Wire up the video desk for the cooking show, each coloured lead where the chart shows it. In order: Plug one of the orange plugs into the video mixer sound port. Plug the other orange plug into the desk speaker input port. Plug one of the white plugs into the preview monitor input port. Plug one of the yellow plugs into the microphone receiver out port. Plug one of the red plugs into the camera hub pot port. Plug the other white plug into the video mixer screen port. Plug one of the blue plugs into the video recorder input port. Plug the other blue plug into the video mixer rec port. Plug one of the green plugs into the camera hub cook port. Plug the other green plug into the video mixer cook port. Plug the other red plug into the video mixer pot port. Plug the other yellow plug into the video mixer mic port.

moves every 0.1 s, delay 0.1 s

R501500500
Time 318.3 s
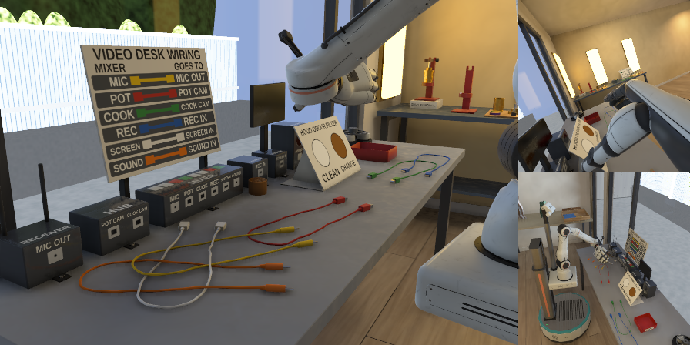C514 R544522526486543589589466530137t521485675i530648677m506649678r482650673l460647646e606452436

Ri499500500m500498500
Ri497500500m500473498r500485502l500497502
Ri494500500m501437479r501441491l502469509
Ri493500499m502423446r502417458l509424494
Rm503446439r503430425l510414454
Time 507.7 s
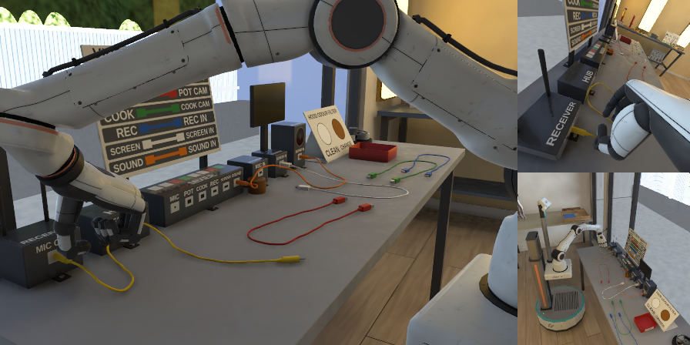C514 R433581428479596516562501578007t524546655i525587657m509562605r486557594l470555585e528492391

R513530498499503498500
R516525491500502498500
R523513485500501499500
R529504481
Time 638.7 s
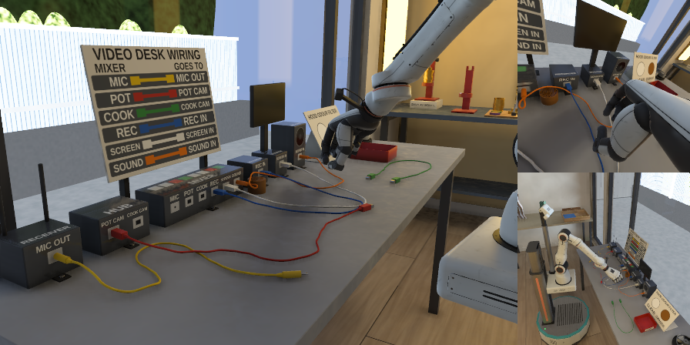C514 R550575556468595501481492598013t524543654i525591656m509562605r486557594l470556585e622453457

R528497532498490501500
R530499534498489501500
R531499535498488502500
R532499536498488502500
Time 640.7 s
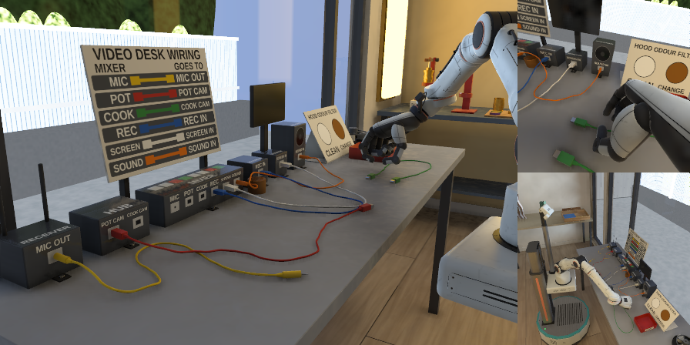C514 R597584606473591468424500565013t524543654i525591656m509562605r486557594l470556585e637490515

hold
R500499498
R499499497
hold
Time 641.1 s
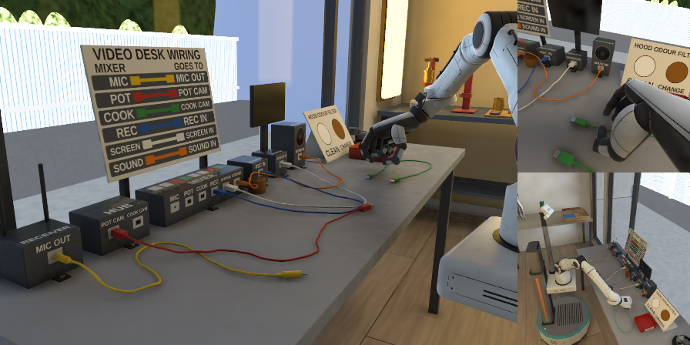C514 R597585606473591468424500565013t524543654i525591656m509562605r486557594l470556585e637490515

hold
hold
R495501492500499500500
R489505485500498500500
R485508480500497500500
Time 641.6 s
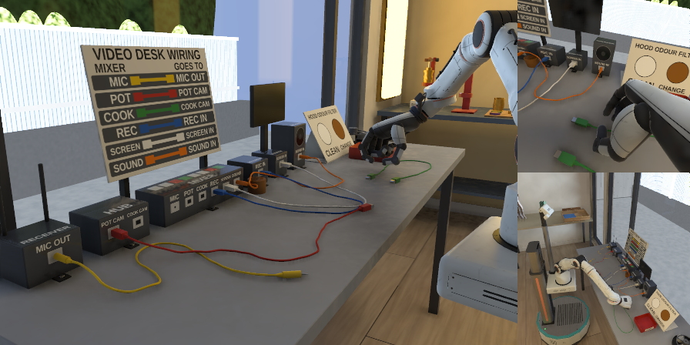C514 R597585605473591468424500564013t524543654i525591656m509562605r486557594l470556585e636489514

R486509480500496500500
R488512483
R492513489
R496512493
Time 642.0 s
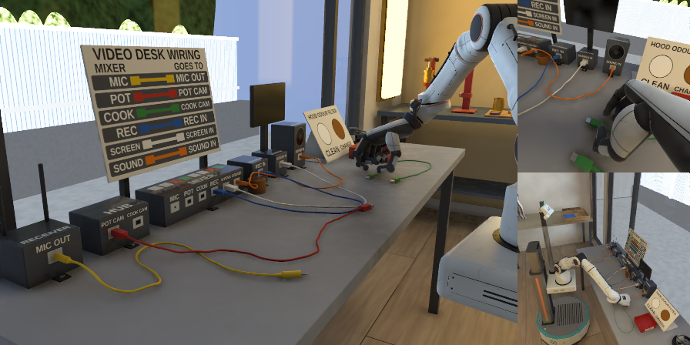C514 R590590597474591466421500561013t524543654i525591656m509562605r486557594l470556585e633486512

R499509497
R500504498
Rt500500501
hold
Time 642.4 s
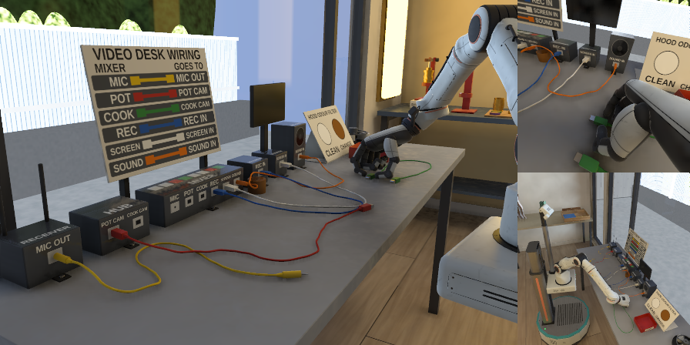C514 R589594596474591466421500561012t524543654i525591656m509562605r486557594l470556585e633487513

Rt500499501i499500501
Rt500502501i500498501
Rt500504501i500496501
Ri500496500
R500502498t500503500i501495500
Rt499502500i500495500
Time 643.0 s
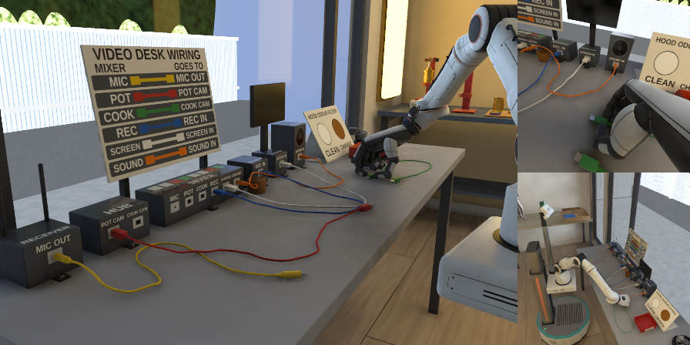C514 R589594596474591467421500561007t525546655i525587656m509562605r486557594l470556585e633487513

Rt499502500
Rt499503500i500496500
Ri500496500
Rt500502499i501497499m500500499l500500499
Rt501509496i502491495m500500496r500501497l500500497
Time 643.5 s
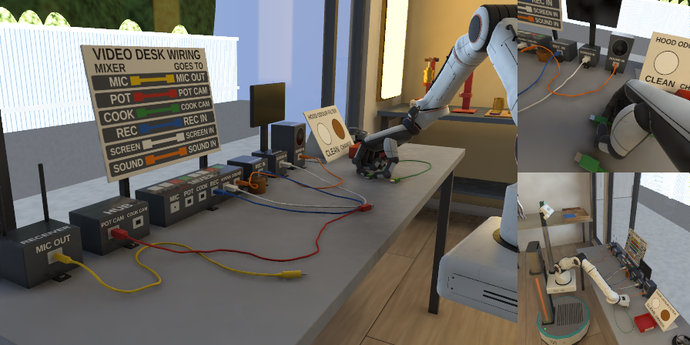C514 R589594596474591466421500561003t525548654i526582657m509562605r486557594l470556585e633487513

Rt501516492i503485491m500499495r500500496l501500496
Rt502517492i503484491m500500495r500500496l501501496
Rt501518492i503482491m500500495r500500496l501501496
Rm500500496r500500496l501501497
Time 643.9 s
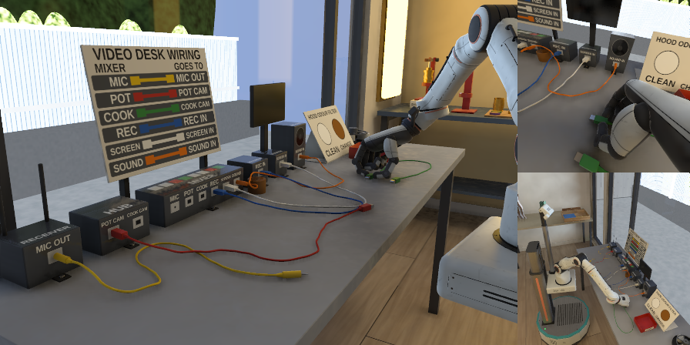C514 R589594596474591466421500561001t525549653i526581655m509562600r486557589l470556580e633487513

Rm500500496r500501496l500501497
Rt502519491m500500496r500501496l500501497
Rm500500496r500501496l500501497
R500499499m500500496r499501496l500501497
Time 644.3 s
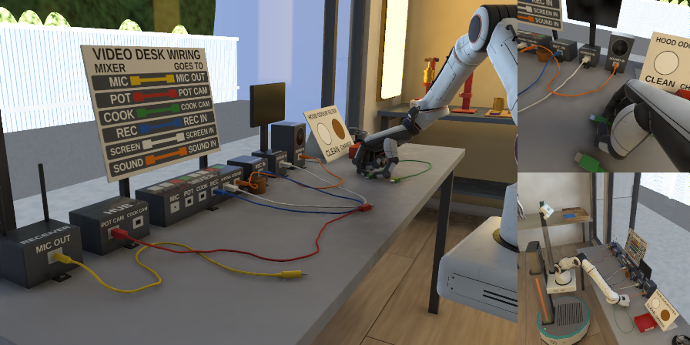C514 R589594596474591467421500561001t525549654i526581656m509562594r486558584l470558576e633487513

R500490498
R498478496500501500500t501517492i503484491m500501497r499502497l500501498
R490467489500503500500t501514494i502487493m500502498l500501498
R481466479500506500500t501512495i502489494m500502498r500502498
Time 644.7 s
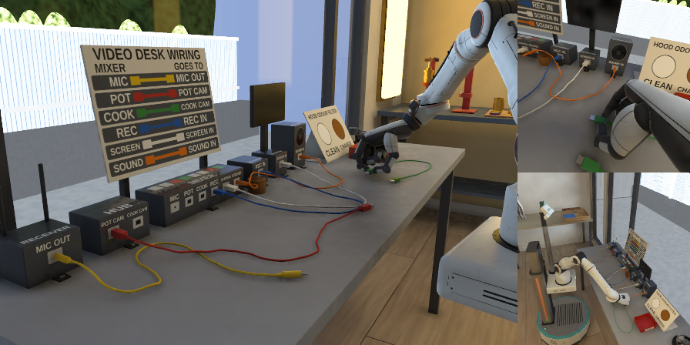C514 R589588595474591467422500562001t525550654i526581656m509562590r486559580l469559573e633484511

R472474469500508500500t502514494i503487493r500502499
R467486464500508500500t502516493i503485491
R465494462500508500500t502517492i503483490
R465496462500508500500t502518491i503482489
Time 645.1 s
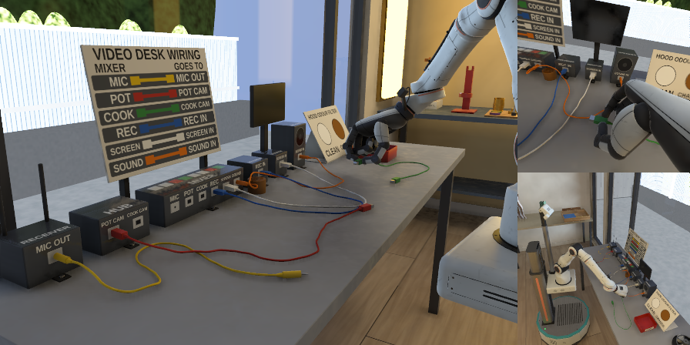C514 R576579582470590470430500571002t525550654i526581656m509564589r486561579l469560572e628470497

R465497461500508500500
R465497461500509500500
R467497461500509500500
R467497459500508500500
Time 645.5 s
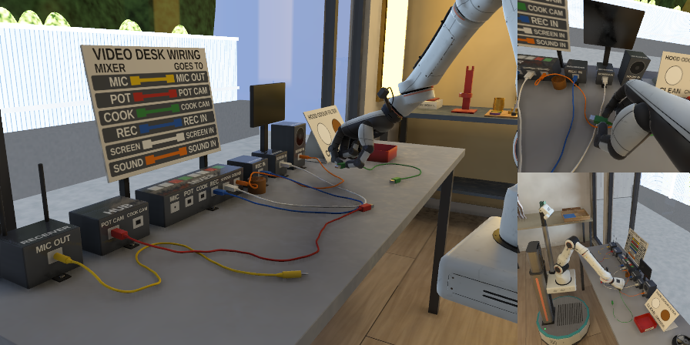C514 R560579566466591475440500580002t525550654i526581656m509564589r486561579l469560572e623461482

R468498459500508500500
R469498458500508500500
R471498458499508499500
R471498457499508499500
